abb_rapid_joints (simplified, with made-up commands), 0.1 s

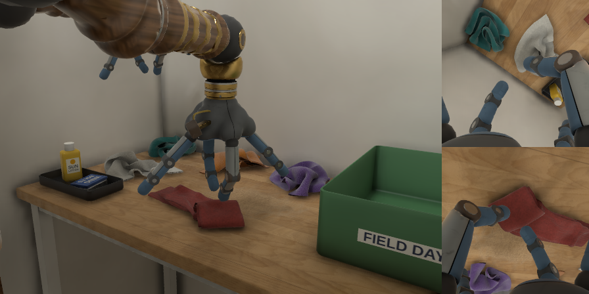R joints 11 -17 -21 103 -4 -85 -43, 406 -120 82, 3 5 -100, 60 80 6, 30, tips 0 -25 179, 146 0 157, 0 25 179, -146 0 158. L joints -46 13 54 108 -9 -103 63, 638 251 300, 21 0 -98, -25 -97 -6, 41, tips 0 30 179, 146 0 158, 0 -30 179, -144 0 160. Torso joints 689. Base. Camera -181 -481 339, 83 50 -25, 52 -86 0
T_ROB_R: MoveAbsJ [10.9,-16.9,-21.4,102.8,-3.8,-84.7,-43.3], v10, fine, tool0;
T_ROB_R: g_MoveTo 29.7;
T_ROB_R: Set_thumb [0.0,-24.8,179.0];
T_ROB_R: Set_index [146.5,0.0,157.1];
T_ROB_R: Set_middle [-0.1,24.5,178.9];
T_ROB_R: Set_ring [-145.7,0.0,157.7];
T_ROB_L: MoveAbsJ [-45.6,13.2,53.6,107.9,-9.2,-103.2,63.4], v10, fine, tool0;
T_ROB_L: g_MoveTo 40.7;
T_ROB_L: Set_thumb [0.0,30.0,178.7];
T_ROB_L: Set_index [145.8,0.1,157.5];
T_ROB_L: Set_middle [-0.1,-30.2,178.9];
T_ROB_L: Set_ring [-143.6,0.0,159.7];
Set_torso [689.1];
Set_base [0.0,0.0,0.0];

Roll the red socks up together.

T_ROB_R: MoveAbsJ [11.4,-19.5,-19.0,104.6,-1.4,-81.2,-46.6], v150, fine, tool0;
T_ROB_R: Set_thumb [0.0,-24.2,179.0];
T_ROB_R: Set_index [146.4,0.0,157.2];
T_ROB_R: Set_middle [-0.1,24.6,178.9];
T_ROB_R: Set_ring [-145.7,0.0,157.6];
T_ROB_L: MoveAbsJ [-45.6,13.2,53.6,107.9,-9.2,-103.1,63.4], v10, fine, tool0;
T_ROB_L: g_MoveTo 40.4;
T_ROB_L: Set_thumb [0.0,30.2,178.8];
T_ROB_L: Set_index [145.8,0.1,157.6];
T_ROB_L: Set_middle [-0.1,-30.4,178.9];
T_ROB_L: Set_ring [-146.9,0.0,156.5];
Set_base [0.0,0.2,0.0];
